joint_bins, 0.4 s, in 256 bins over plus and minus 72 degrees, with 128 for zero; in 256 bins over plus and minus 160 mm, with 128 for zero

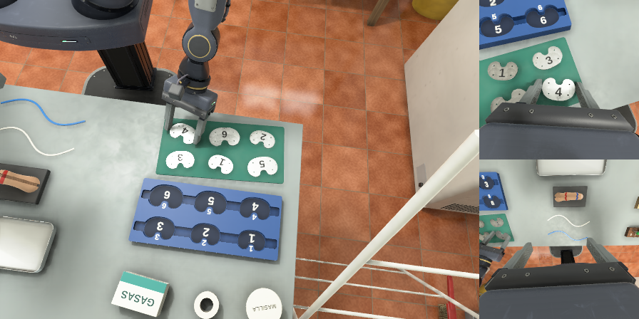R joints -45 40 -8 76 -11 77 41, 441 56 1090, 0 0 -100, 0 -100 0, 110. L joints 69 32 30 124 34 4 -110, 387 364 838, 49 -22 -85, -40 -91 0, 68. Torso joints 534. Camera 708 485 1499, -36 3 -93, -5 100 5

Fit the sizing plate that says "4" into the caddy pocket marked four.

128 128 128 128 128 128 128 255 127 125 127 129 128 130 129 144 128
